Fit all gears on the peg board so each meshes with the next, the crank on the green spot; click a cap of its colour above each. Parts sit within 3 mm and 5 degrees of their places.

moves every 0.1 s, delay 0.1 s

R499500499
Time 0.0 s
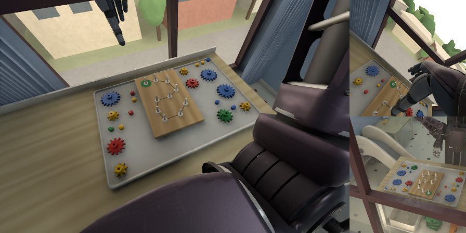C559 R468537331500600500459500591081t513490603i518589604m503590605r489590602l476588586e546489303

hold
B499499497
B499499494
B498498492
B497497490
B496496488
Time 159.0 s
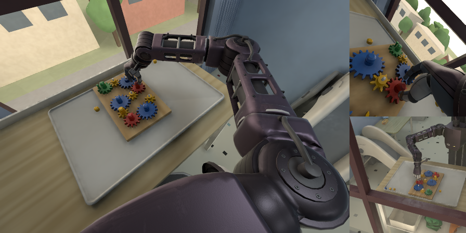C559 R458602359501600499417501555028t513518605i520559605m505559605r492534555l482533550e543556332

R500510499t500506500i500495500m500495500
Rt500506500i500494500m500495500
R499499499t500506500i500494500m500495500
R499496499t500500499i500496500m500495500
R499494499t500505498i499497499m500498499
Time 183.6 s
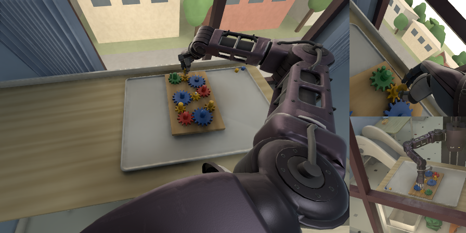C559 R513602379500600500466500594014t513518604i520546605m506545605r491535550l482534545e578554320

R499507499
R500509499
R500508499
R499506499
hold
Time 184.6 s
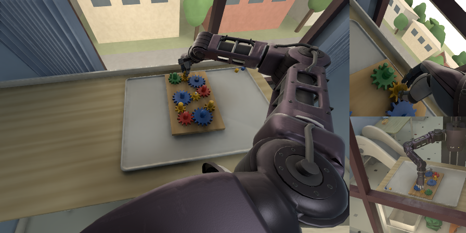C559 R513606379500600500466500594014t514518605i520546605m505544605r491535550l482534545e578555320

Rt499500500i500499500m501500500r500500501
R500500498t499497500i500502500m501503500
R500499494t500496500i500504500m500505500
R501494492t500493500i501513500m500515500r500500501l500500501
R501485493t500498500i501514500m500516500r500500502l500499503
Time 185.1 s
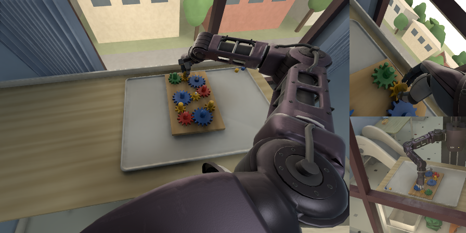C559 R513605377500600500466500594024t513514605i521552605m505551605r491535550l482534545e579555319

R502483491t499504500i499511499m500513499
R504489486i499504500m500504500
R504499485t500505500i499499500m500499500r500500502l500500501
R503506491l500500501
R500514496m500498500
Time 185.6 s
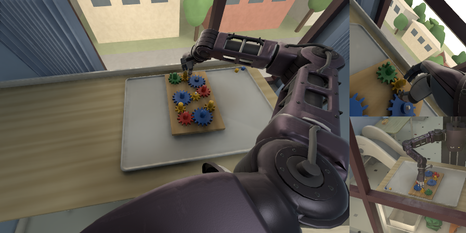C559 R515602372500600500466500594029t513518605i520560605m506561605r491535553l481534548e582554317

R500520497r500500501l501500501
R501523495
R501522495r500499501
Ri501500501m500499502l500500501
hold
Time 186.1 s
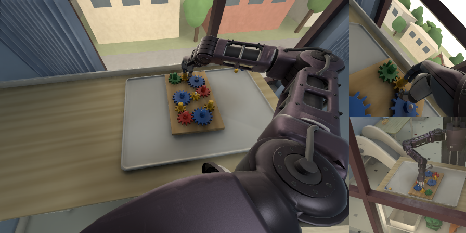C558 R515604373498600504466495594029t513519605i519560604m505561604r491534555l482533549e583555317

R501521497i501500502l500499501
R501519497i501500502r500500501
R500507500m500499503
R498496505e493493506
R495498512m500498502
R493501515
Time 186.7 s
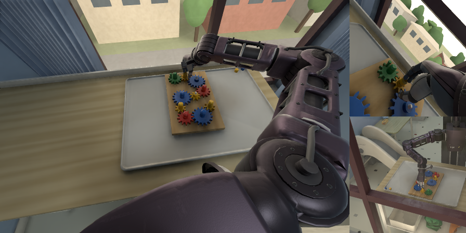C559 R515603373499600502466498594028t513519605i520559606m505559606r491534556l482533550e582554317

R494503510i500500499m500500499
R497501503500500499500
hold
R500499499m500501499
hold
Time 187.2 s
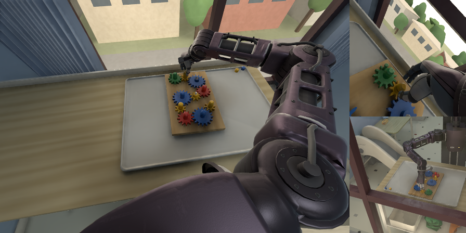C559 R513603377500600500466500594028t513519605i520560605m505559605r491534556l482533550e579554319

R500502499t500505500i500495500m500494500
R500509499m500495500
R500511499t500505500i500495500m500495500
R499507500t500505500i500495500m500494500
R499501499t500504500i500495500
R499498499t499500500i499495500m500495500
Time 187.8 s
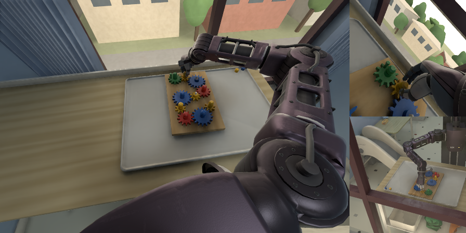C559 R513606377500600500466500594017t513524605i520554605m505553605r491534556l482533550e579555319

R499496499t500503499i499499500m500498499
R499493499t500506498i499498499m500497498r500500498l501500499
R499493499t501507498l501500498
R500494499i500497499m500496499r500500497
Rl500500498
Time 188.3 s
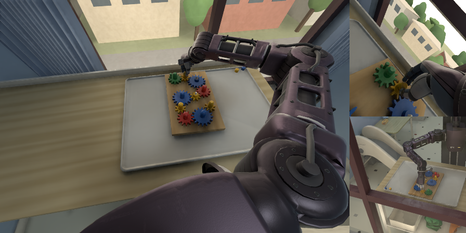C559 R513605377500600500466500594014t513525604i520552605m506551606r492534554l482533549e579555319

Rr500500498
Rt500502500r500501498l500501498
Rm499497498
hold
R499501499t500503500
Rm500497499
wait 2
R504496500t500502499m500498499
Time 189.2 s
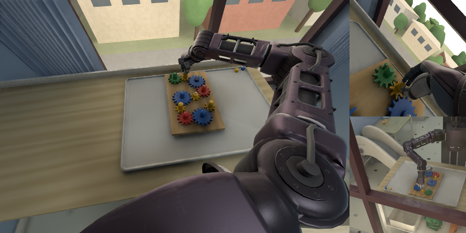C559 R513604377500600500466500594009t513528605i520550605m505550605r492535551l482534546e579555319

R511491502500501500500t500501500m500499500
R527491506500503500500t500498500i500501500m500502500
R542496510500506500500t500489500i500510500m500511500r500500501l500500501
R553499513500507500500t500483500i500517500m500517500r500500502l500499502
R555499513500507500500m500515500
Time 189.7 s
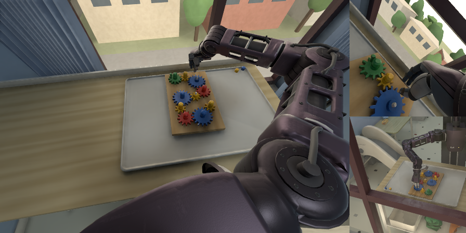C559 R529602381500600500472500596025t513520604i520558605m505558605r492535552l482533547e586553314

R555499513500508500500r500500502l500499502
R556499514500508500500
R555500514501508499500l500500501
R556501514501507499500r500500501
R555502513500507500500l501500501
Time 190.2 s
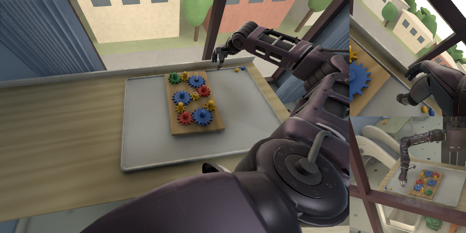C559 R556602388500600500485500599042t513512604i520566605m505567605r492535554l482533549e593553306

R555504513500508500500
R554509513500508499500r500499501
R551514513501508499500
R539520510500506499500e496502505
R526522506500505499500
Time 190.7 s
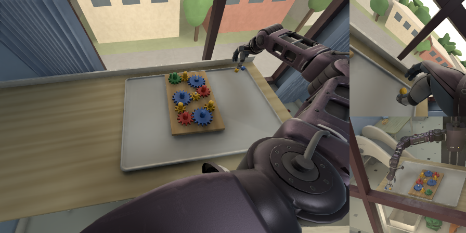C559 R580607394500600500497500600043t513512604i520567605m505567605r492534555l482532550e594554305

R512516503
R504509500
hold
R499500499
hold
hold
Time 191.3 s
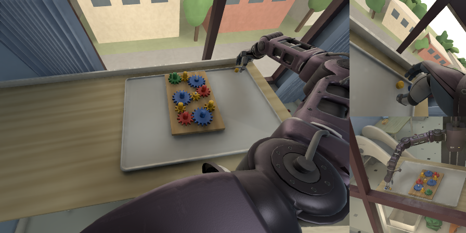C559 R585612395501600500500500600043t513512604i520566605m505567605r492534556l482532550e593554307

hold
hold
R498498499
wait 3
R499503499
R499507500
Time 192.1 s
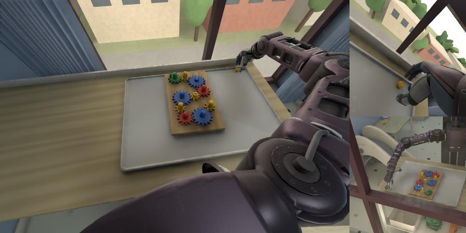C559 R585612395501600500500500600043t513512604i520567605m505567605r492534556l482532550e593554307

R498509500
R498508498
R499505494
R500501490
R499499487
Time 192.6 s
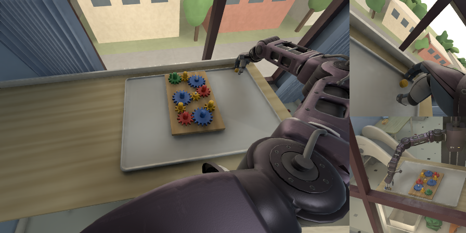C559 R585616394501600500500500600043t513512604i520566605m505567605r492534556l482532550e593555306

R499499487
R499500490
R500500494
hold
R499499499
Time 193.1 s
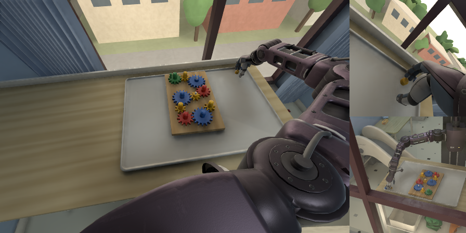C559 R585616390501600500500500600043t513512604i520567605m505567605r492534556l482532550e596554303

hold
hold
hold
R499499505500497500500t500505500i500496500m500495500
R499500510500494500500
R499502511500493500500t500505500i500496500m500495500
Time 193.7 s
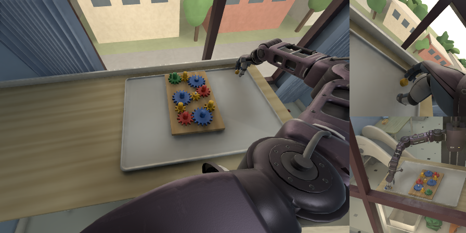C559 R585616391501600500497500600038t513514604i520565605m505565605r492534556l482532550e595554303

R499504508500493500500t500504500i500496500m500495500
R499504504t500504500i500496500m500495500
R500504501i500496500m500495500
R499503499501500500500t500504500i500496500m500495500
R499501499t499504500i500497500m500495500
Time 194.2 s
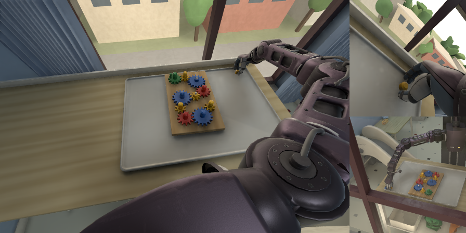C559 R585618394500600500489500599025t513520604i520558605m505556605r492534556l482532550e592556307

Ri500497500m500495500
Rt500504500i500497500m500495500
Rt500504500i500496500m500495500
Rt500502500m500497500
Rt500499500i500496501m500501500
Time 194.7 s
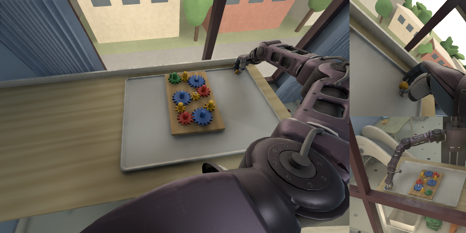C559 R585618394500600500490500599016t513523605i520553605m505551606r492534556l482532550e592556307

R498492498500499500500i500496501
R496480496500498500500i500495500
R488469490500496500500i500493500
R476465481500494500500t501507499i499497499m500497499r500500499
R464468473500492500500t501508499r500500498l500500498
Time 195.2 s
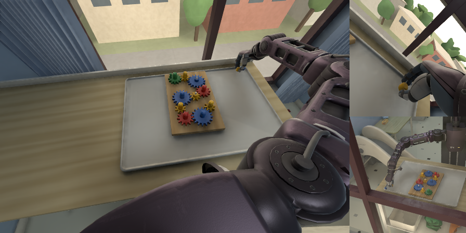C559 R582610392500600500486500599017t512521605i521549607m505552606r492534556l482532550e594554305

R457474467500491500500t501509498i499498498m500496499r500500497
R453482464499490500500i499496498l500500498
R451487463499490500500i499495498r500500498l500500498
R451492463499491501500t501508498r500500498
R451495463500491501500t501509498m500496498r500500498l501501498
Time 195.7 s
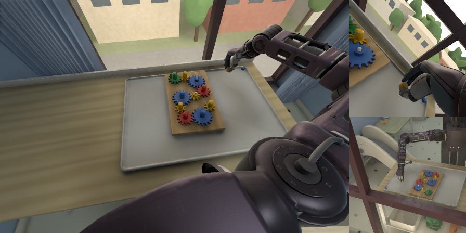C559 R558599374501600501470500595014t512523604i520550605m505550605r492534552l482533547e601550295

R450497462499491501500i499495499r500500498
R451498462499491500500r500501498l500501498
R451499462499490500500
R451500463500490500500
R454503466500491501500
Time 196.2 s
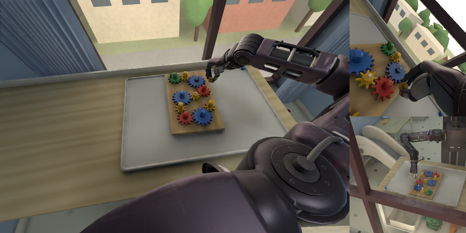C559 R537598358501600501456500590014t513523605i520550606m505550605r492534550l482534545e601550296

R462505471499493501500m500497499r500501499l500501499
R474506480499495500500
R487505490
R495504497t500508498
Rt500507498i500496498m500497499l500500501
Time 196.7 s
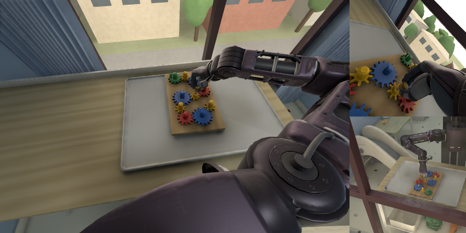C559 R523601347501600500449500586014t512524605i520550606m505550605r492535549l482535544e597552301

R500501500r500500501
Rt501507499
Ri499496499
R499500500
hold
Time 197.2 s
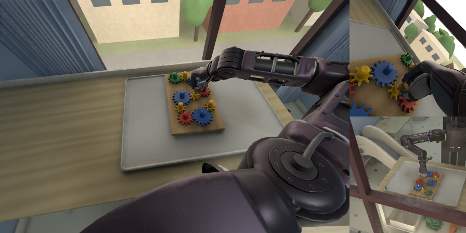C559 R523601347500600500448500586014t512523605i520549606m505550605r492535549l482535545e597553301

hold
hold
R499502500
R499505501
R499508501
R499509500
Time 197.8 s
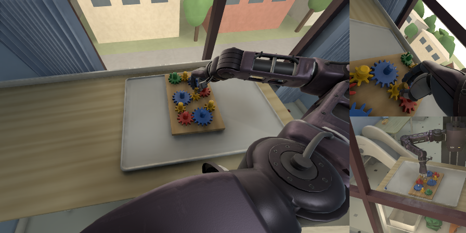C559 R523602348500600500448500586014t512523605i520549606m505550605r492535550l482535545e597553301

R499509499
R499507499
hold
hold
Rt502509498
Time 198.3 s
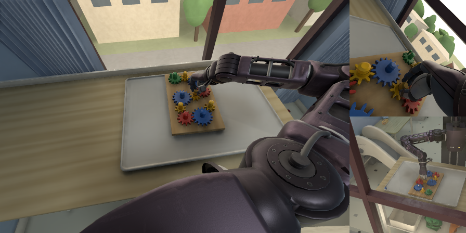C559 R523606348500600500449500586014t512523605i520549606m505550605r492535550l482535545e597554302

hold
Rt502510498m500497499r499500499
R499501500t501505499i500498499m500498499
Rt499500500i500499500m500499500r501500500
R500500499t500498500i500502500m500502500r501500501
R500500497t500496500i500505500m500505500
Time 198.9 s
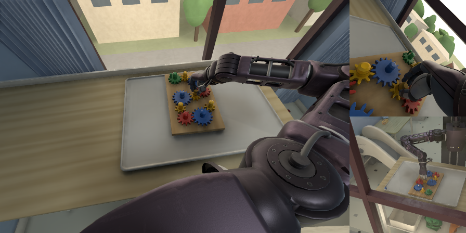C559 R523606348500600500449500586016t512522605i521550606m505550605r492535549l482535545e597554302

R501495496t500493500i501511500m500510500r500500502l500500501
R501486496t500496499i499510499m500509500r500499502
R503483493t500499499i499506499m500505500r500498503l501498503
R506489487t500502500i499501500r499499504l501498504
R507499487t500502500l500499503
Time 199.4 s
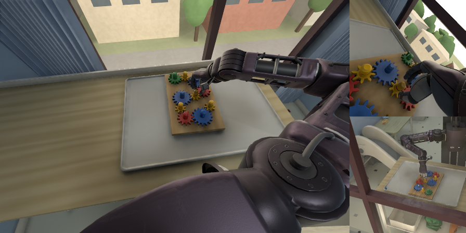C559 R524601345500600500449500586030t512517604i520560605m505560605r492534552l482533547e598552300

R504506492
R501513497r500500501l500500501
R500519497
R501521496
R502520496m500501501
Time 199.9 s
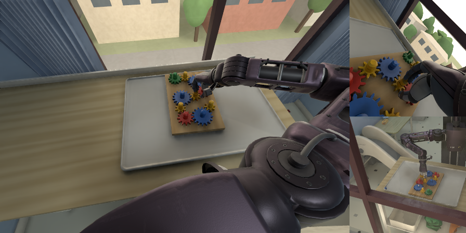C558 R526603344499600503448497586027t512519604i519559604m505559604r492534555l482533550e601552298

hold
Rm500500502
hold
R501517498i501500502m501500503
R500506501
R497496504
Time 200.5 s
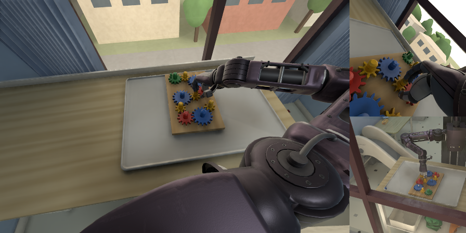C558 R526603344498600505448495586028t513519604i519560604m505560604r492534555l482533550e601552297

R493498510
R490501514
R492503510i500500499m500500499
hold
hold
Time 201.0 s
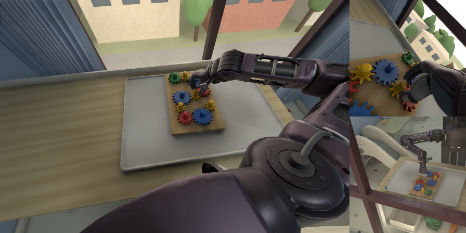C559 R524603347500600500448500586028t512519604i520559606m506560606r492534555l482533550e598553301

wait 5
R500500500
hold
hold
hold
R499506500t500505500i500495500m499495500
R499512499
R499510499t500505500i500495500m500494500
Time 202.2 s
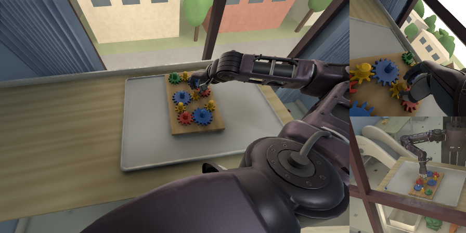C559 R524605347501600500448500586021t513522604i520556605m505556606r492534555l482533550e597554301

R499504500t500504500i500495500m500494500
R499499500t500504500i500495500m500495500
R499497499t500499500i500495500m500499500
R499495499t500503499i499499500m500498499
R499493499t500505498i499498499m500497498r500500498l500500499
